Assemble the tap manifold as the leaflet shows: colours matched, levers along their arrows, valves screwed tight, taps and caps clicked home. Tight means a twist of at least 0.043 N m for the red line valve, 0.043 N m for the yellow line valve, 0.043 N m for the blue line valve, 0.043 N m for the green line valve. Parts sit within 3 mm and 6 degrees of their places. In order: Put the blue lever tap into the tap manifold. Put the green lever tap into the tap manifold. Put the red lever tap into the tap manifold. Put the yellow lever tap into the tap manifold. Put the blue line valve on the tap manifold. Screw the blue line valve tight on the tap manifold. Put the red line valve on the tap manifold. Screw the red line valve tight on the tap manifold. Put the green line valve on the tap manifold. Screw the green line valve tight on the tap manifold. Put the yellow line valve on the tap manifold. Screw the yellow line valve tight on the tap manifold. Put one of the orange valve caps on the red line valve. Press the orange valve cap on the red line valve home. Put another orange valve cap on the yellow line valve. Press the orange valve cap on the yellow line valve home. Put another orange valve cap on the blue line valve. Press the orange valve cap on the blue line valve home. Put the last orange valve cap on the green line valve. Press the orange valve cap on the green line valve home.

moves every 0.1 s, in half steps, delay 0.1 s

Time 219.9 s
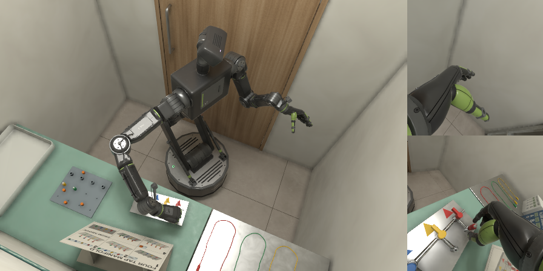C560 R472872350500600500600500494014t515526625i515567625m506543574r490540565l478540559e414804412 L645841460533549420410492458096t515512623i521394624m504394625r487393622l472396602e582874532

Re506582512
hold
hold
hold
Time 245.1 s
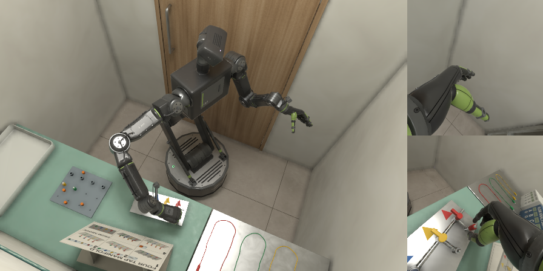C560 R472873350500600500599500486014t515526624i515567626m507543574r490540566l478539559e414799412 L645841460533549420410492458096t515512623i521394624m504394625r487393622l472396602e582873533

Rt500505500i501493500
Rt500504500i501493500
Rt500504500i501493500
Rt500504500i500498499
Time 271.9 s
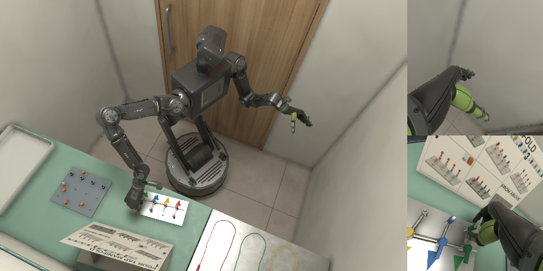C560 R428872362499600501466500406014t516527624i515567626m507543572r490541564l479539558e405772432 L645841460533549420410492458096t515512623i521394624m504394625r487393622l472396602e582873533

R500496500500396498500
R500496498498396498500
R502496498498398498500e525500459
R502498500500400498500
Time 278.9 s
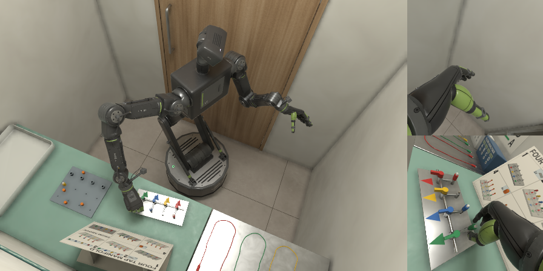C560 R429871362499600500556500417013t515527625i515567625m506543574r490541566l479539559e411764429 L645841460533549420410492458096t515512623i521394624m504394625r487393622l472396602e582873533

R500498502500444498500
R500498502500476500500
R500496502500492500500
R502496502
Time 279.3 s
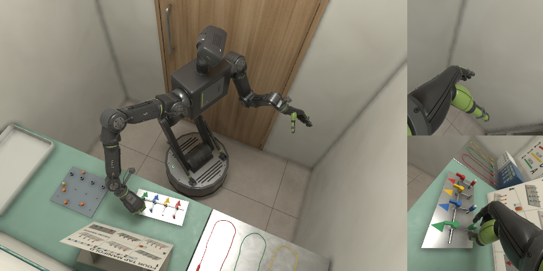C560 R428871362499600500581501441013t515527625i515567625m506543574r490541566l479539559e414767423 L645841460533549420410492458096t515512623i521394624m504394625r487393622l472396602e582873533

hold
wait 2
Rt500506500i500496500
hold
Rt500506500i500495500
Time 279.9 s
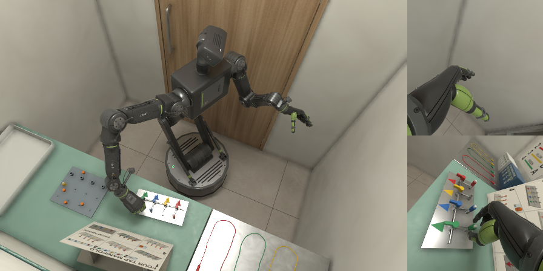C560 R429871362500600500581500442012t515528625i515567625m506543574r490541566l479539559e414767423 L645841460533549420410492458096t515512623i521394624m504394625r487393622l472396602e582873533

Rt500506500i500495500
Rt500501500i500495500
Ri500495500
R502498502i500495500
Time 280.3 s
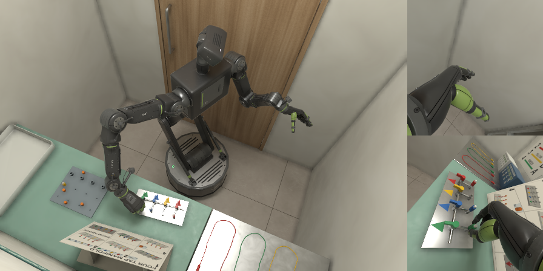C560 R428871362500600500581500442004t515533625i515560626m506543574r490541566l479539559e413767423 L645841460533549420410492458096t515512623i521394624m504394625r487393622l472396602e582873533

Rt501508498i501496499
Rt502515495i502491496m500500498r500500498l500500498
Rt502521493i503486494m500500497r500500497
R502498504500506500500i503485493l501500497
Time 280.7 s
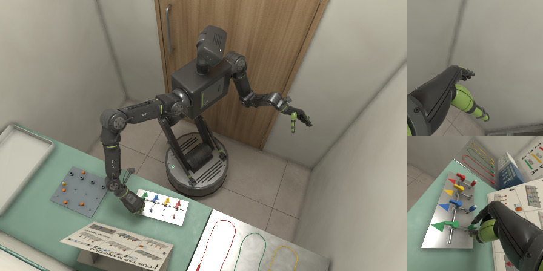C560 R428871362499600500581500442002t515534624i516558625m506544573r490541565l479539558e413767423 L645841460533549420410492458096t515512623i521394624m504394625r487393622l472396602e582873533

R502496502500540500500i502484494m500500497r500500497
R502496500500578500500t502518494m500500497r500500497l501501498
R502498502500596500500t503518494m500500497l501500498
R500498502500600500500m500500497r500500497l500500498
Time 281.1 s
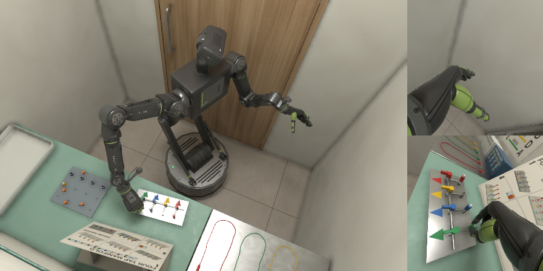C560 R428872362499600500554500416001t514535624i516558625m506544569r490540561l479540555e413765426 L645841460533549419410491458096t515512623i521394624m504394625r487393622l472396602e582873533

R500498502500600500500e455536547
R500498502500600502500m500500497r500501497l500500498
R500498502500600502500
R502498502500600502500t504518494m500500497r500501498l500501498
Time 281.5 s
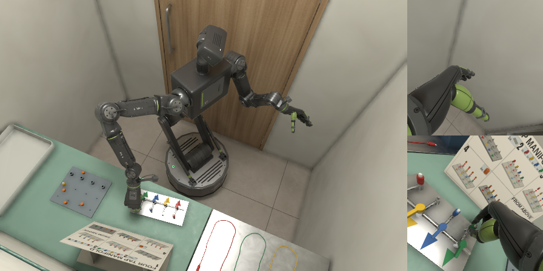C560 R428872362500600501483501401001t514535624i516558625m506544566r490541558l479540553e404771435 L645840460533549419410492458096t515512623i521394624m504394625r487393622l472396602e582873533

R502498500500602502500
R500498500500600500500
R500498502500600500500m500501498r499501499l500501499
R500498502502600502500
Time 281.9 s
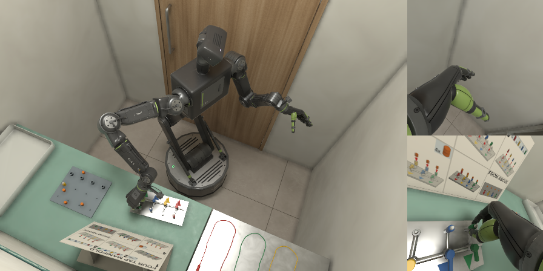C560 R429872363500600501420501440001t515535625i516558625m506544564r490541557l478541552e405781428 L645841460533549420410491458096t515512623i521394624m504394625r487393622l472396602e582873533

R500498502502600502500
R500498502500598502500
R500498502500594500500
R500498502500584500500
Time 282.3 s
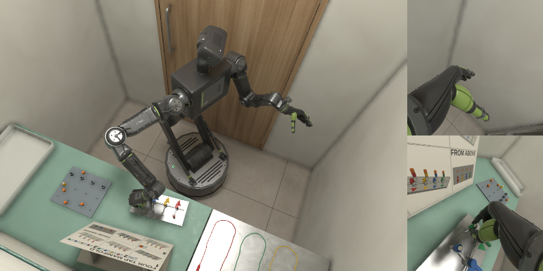C560 R429872363500600501400500509002t515535625i516558625m506545562r490542556l478541551e410794417 L645841460533549420410491458096t515512623i521394624m504394625r487393622l472396602e582873533

R502498504502554500500
R502498504502526500500
R500498502500508500500
hold
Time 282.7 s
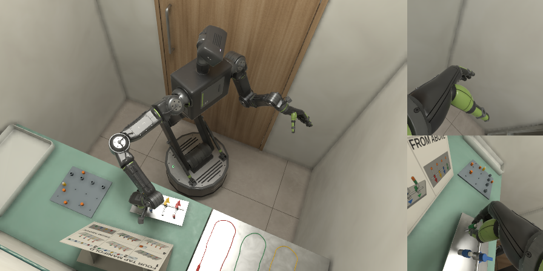C560 R429872363501600502410500543001t515535625i516558625m506545562r490542556l478541551e414800412 L645841460533549420410492458096t515512623i521394624m504394625r487393622l472396602e582873533

hold
R500498504500500500500
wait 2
R500496502498500502500t501509497i501492497
R498494502t499500500i500499500
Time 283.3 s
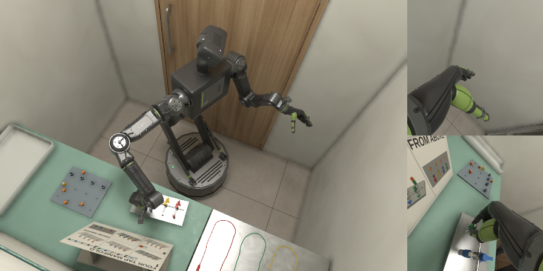C560 R429872363501600502410500543002t515535625i516558625m506545562r490542556l478541551e414800412 L645841460533549420410492458096t515512623i521394624m504394625r487393622l472396602e582873533

Rt500498500i500502500
R498496504500494500500t501496500i500504500
R500498502500458500500t501493500i500508500m500500502r500499502l500499501
R500498502500422500500t500493499i499506500m500499507r501497503l501497503
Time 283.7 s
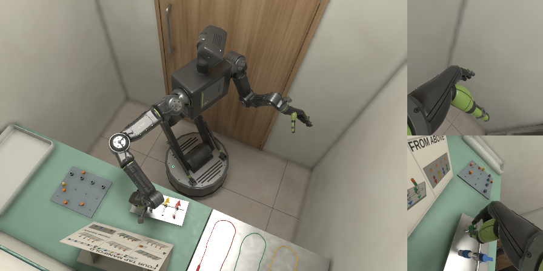C560 R429872363500600501409499541006t515532625i516561625m506545562r490542556l478541551e414800412 L645841460533549420410492458096t515512623i521394624m504394625r487393622l472396602e582873533

R500496504500404500500t500496500m500499505r500499506l501498505
R500496504500400500500m500499507r500500504
R502496504498400500500m500500505r500500503
R502498502498402498500t500501500m500500505r500500502l500500502e476442553
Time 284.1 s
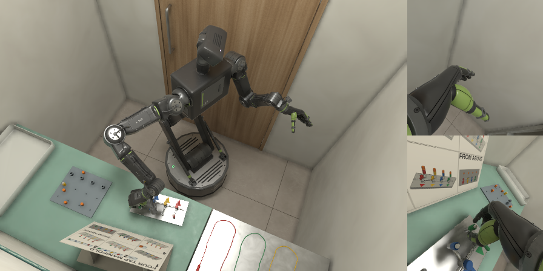C560 R428872363499600501403499477014t515526625i515567625m506543568r490540561l479539555e408790419 L645841460533549419410491458096t515512623i521394624m504394625r487393622l472396602e582873533

R500498502500402498500r500500502
R500496502500400500500m500500502r500500502l500500502
R500496502498402500500r500500502
R502498502500400498500r500500502l501500502
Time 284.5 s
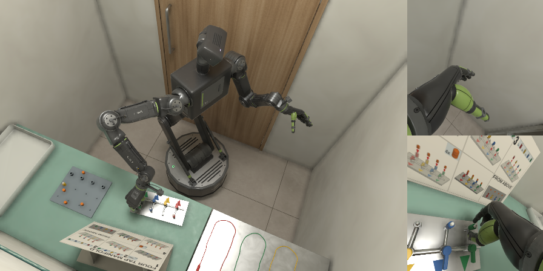C560 R428872363499600501443500418014t515527625i515567625m506543573r490540564l478539558e404777430 L645841460533549420410492458096t515512623i521394624m504394625r487393622l472396602e582873533

R500496500500400498500r500500502
R498496500498402498500
R498496498498404498500
R500496498498402498500
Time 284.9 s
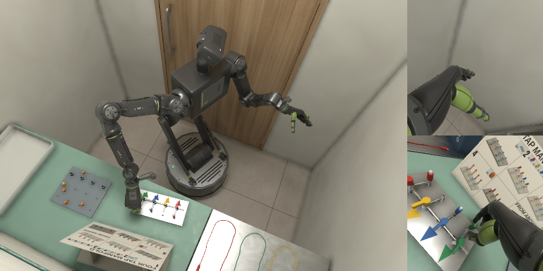C560 R428872363499600501505501400013t515527625i515567625m506543574r490540566l479539559e406768434 L645841460533549419410492458096t515512623i521394624m504394625r487393622l472396602e582873533

R502496498498406498500
R502496500500416498500e515520462
R500498502502446500500
R498498504500476500500
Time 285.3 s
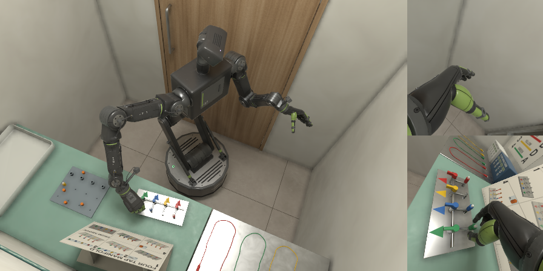C560 R429872362500600499574500433013t515527625i515567625m506543574r490540566l479539559e413766424 L645841460533549420410491458096t515512623i521394624m504394625r487393622l472396602e582873533

R500496502500492500500
R502496502
hold
R502498502500500498500
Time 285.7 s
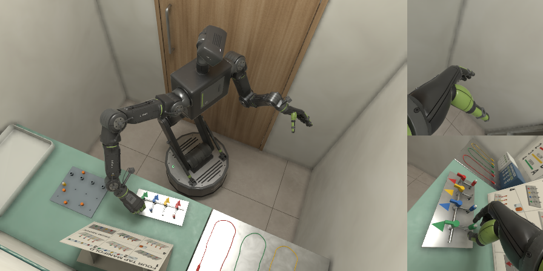C560 R428872362499600500582500442013t515527625i515567625m506543574r490540566l479539559e414767423 L645841460533549419410492458096t515512623i521394624m504394625r487393622l472396602e582873533

hold
hold
Rt500506500i500495500
hold
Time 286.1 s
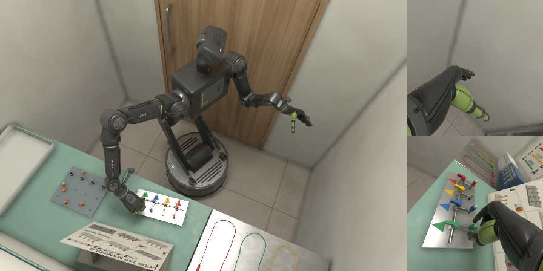C560 R428872363500600500582500442013t515527625i515567625m506543574r490540566l479539559e413768423 L645841460533549420410492458096t515512623i521394624m504394625r487393622l472396602e582873533

R500498500t500506500i501494500
Rt500505500i501494500
Rt500505500i501495500
R502496502t500500499i501494500
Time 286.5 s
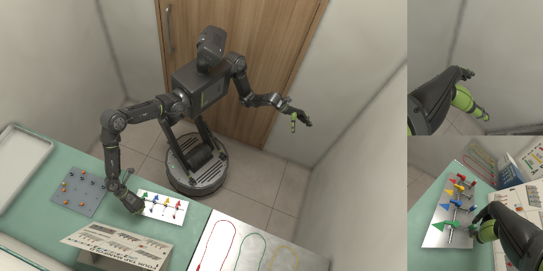C560 R428872362500600500582500442004t515533625i516560626m506543574r490540566l479539559e413768423 L645841460533549420410492458096t515512623i521394624m504394625r487393622l472396602e582873533

Rt500505498i500495498
Rt501512496i502489496m500500498r500500497l500501498
Rt502519493i503485493m500500497l500500497
Rt502519494i503484494m500500497r500500497
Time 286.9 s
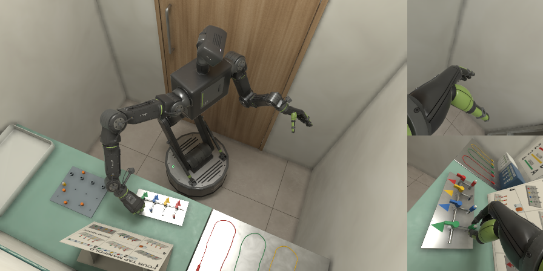C560 R429872362500600500582500442003t515533624i516558625m506543574r490540566l479539559e413768423 L645841460533549420410492458096t515512623i521394624m504394625r487393622l472396602e582873533

R500496502500506500500m500500497r500500497l501500497
R502496502500540500500t501513496i501489496m500500497r500500497
R502498500500578500500t500508498i500493498m500500497r500500497l501501498
R502498502500598502500t501509497i500493497m500500497r500500497l500500498
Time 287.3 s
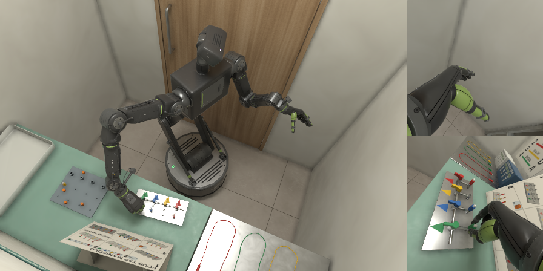C560 R428872362500600500574500433001t515534624i517558625m506544569r490540561l479539555e413766424 L645841460533549420410492458096t515512623i521394624m504394625r487393622l472396602e582873533

R500498502500602502500t502512497i500491497m500500497l500500498
R500498502500600500500t502514496i501490496m500500497r500501497l500500498
R500498502500600500500t503515495i502487495m500500497l500501498e461552529
R500498502500600500500t503517495i502486495
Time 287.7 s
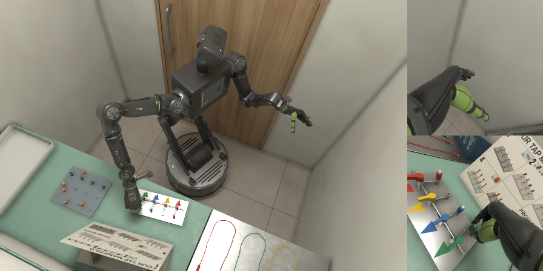C560 R428872362500600500510500401002t514534624i516558625m507544566r490540558l479540553e406769435 L645841460533549419410491458096t515512623i521394624m504394625r487393622l472396602e582873533

R500498500500598502500t504517494i503483494m500501498r499501499l500501499
R502498500502600502500t503517494l500501499
R500498500502600502500i503484494r500501499
R500498500500600502500r500502499
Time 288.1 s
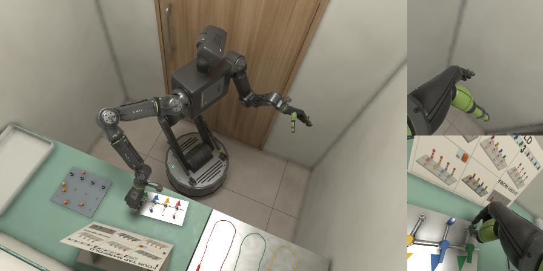C560 R428872363500600501440501420002t515535624i516558625m507545563r490541557l478541551e404779431 L645841460533549419410492458096t515512623i521394624m504394625r487393622l472396602e582873533

R500498500500598502500
R500498500500598500500
R500498502502598500500
R500498502502596500500
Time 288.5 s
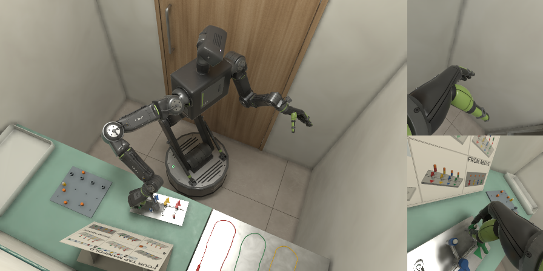C560 R429873363501600501402501481002t514535624i517558625m507545563r490543556l478541551e408791419 L645841460533549420410492458096t515512623i521394624m504394625r487393622l472396602e582873533

R502498502500586500500
R502498502500556502500
R500498502500524500500
R500498502500508500500
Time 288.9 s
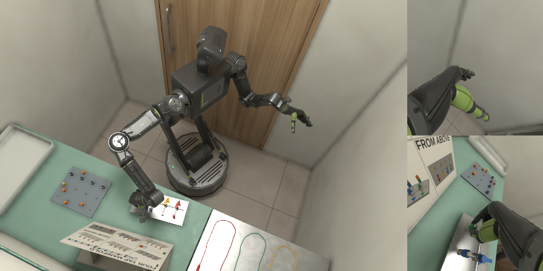C560 R429873363500600501408500539002t515535624i517558625m507545563r490543556l478541551e414800412 L645841460533549420410492458096t515512623i521394624m504394625r487393622l472396602e582873533

Rt505518494
R500498502500500500500
hold
hold
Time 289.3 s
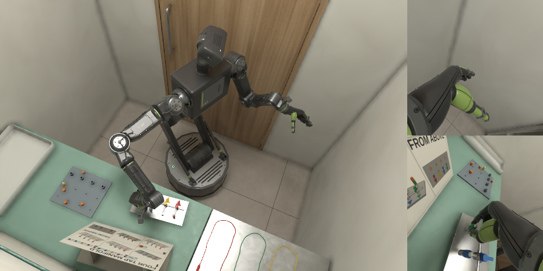C560 R429873363500600501410500543002t515535624i517558625m507545563r490543556l478541551e414800412 L645841460533549420410492458096t515512623i521394624m504394625r487393622l472396602e582873533

R500496502500500502500t502509497i501492497
R500494502t499500500i500499500
Rt500498500i500502500
R500496502498494500500t500496500i499504500
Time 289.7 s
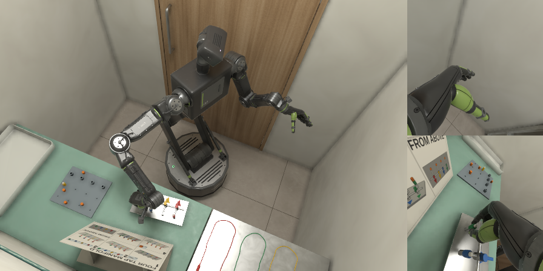C560 R429873363500600501410499543002t515534624i517558626m507545563r490543556l478541551e414800412 L645841460533549420410492458096t515512623i521394624m504394625r487393622l472396602e582873533

R500498502498458500500t501493500i499508500m500500502r500499502l500499501
R500498502500420500500i499507500m500500504r500497503l501498505
R500496504500402502500t500496500i499504500m500499504r500499505l500499504
R500496504500402500500t500499500m500499507r500499503l500499503
